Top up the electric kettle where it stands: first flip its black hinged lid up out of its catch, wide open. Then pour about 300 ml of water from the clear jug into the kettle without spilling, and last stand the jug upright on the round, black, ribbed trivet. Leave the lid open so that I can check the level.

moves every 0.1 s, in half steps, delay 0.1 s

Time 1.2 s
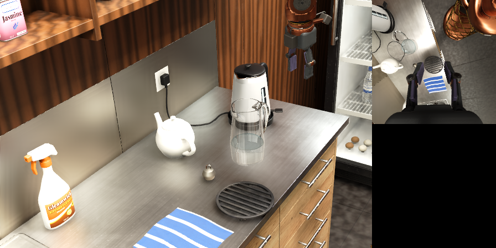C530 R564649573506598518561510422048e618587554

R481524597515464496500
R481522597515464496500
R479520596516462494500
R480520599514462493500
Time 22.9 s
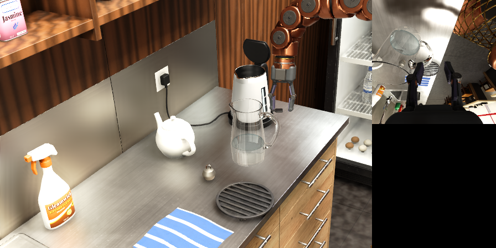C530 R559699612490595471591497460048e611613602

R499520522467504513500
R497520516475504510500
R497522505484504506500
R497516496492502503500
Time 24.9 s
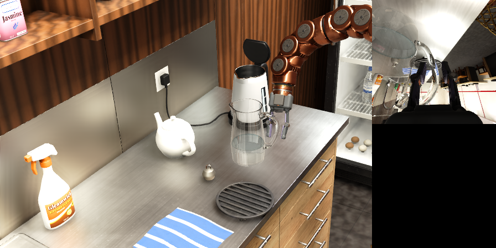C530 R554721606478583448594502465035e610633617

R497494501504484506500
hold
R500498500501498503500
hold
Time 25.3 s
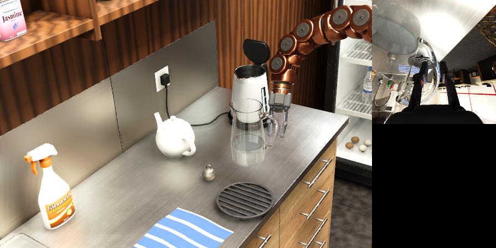C530 R554720606480583448596506473028e610633617

R500498500500500500472
hold
hold
R500498500502500501500
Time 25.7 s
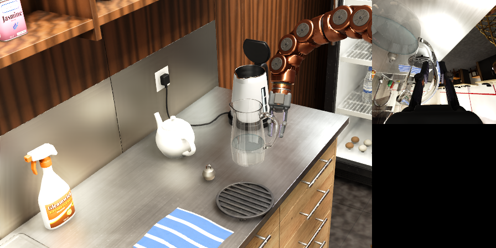C530 R554720606480583447596506473023e610633617

R500498500
hold
hold
hold
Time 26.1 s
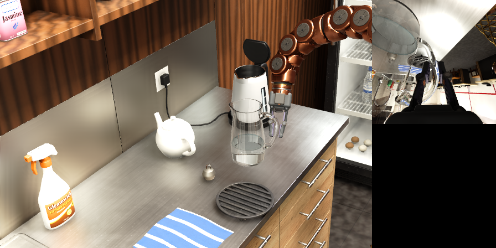C530 R554720606480582447596506473019e610633617

hold
hold
R497492501
R497484501
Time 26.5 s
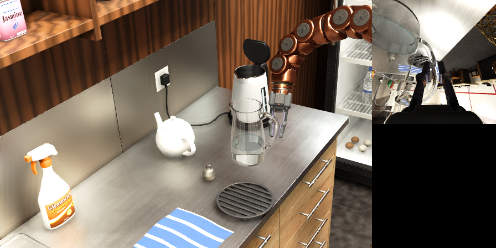C530 R554720606480582447596506473019e610633617

R500468500
R500454500
R499444502
R499444502
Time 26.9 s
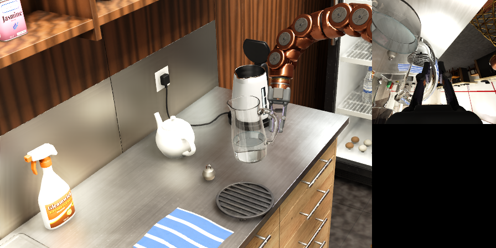C530 R554714606483583447596503473018e609631616

R501448503
R501464503
R501480503
R499490502
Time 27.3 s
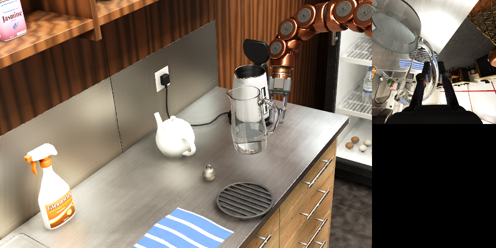C530 R554707606483583447596503473018e610626614

hold
hold
R501492503504500511500
R501492503506500512500
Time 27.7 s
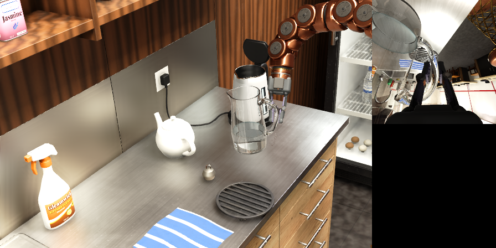C530 R554706606482583447596504473018e611626614

R501492503506500512500
hold
R502492501505500509500
hold
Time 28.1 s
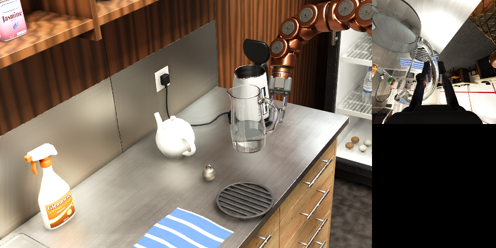C530 R554706606480583447596506473018e612626614

hold
R502494501503500508500
hold
R502494501
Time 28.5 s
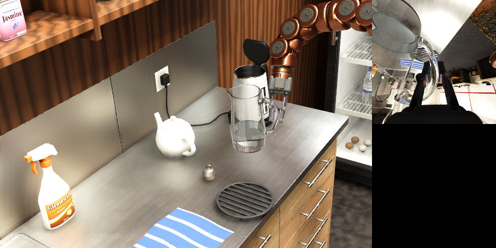C530 R554706606480583448596506473018e612626614

hold
hold
hold
R499492502503502508500
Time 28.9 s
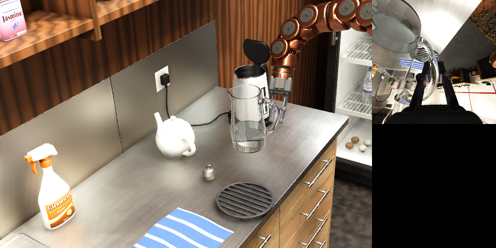C530 R554706606480583448596506473018e612626614

R497488505504504506500
R494484508501510503500
R490480511499514502500
R486476516497520501500
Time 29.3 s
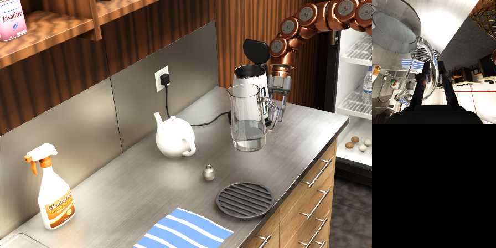C530 R553705607480583447595503468018e612625614

R483470521496524498500
R482468525495528496500
R481468522494530495500
R481468522494530495500
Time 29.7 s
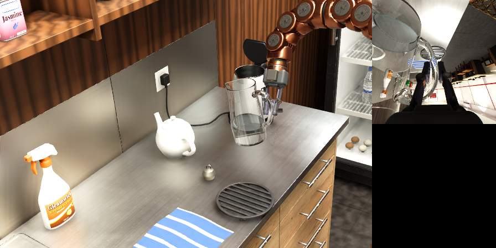C530 R549700611476581446586491450018e609625615

R478466523494530495500
R478468523491530496500
R480466519491530496500
R480466524491532496500
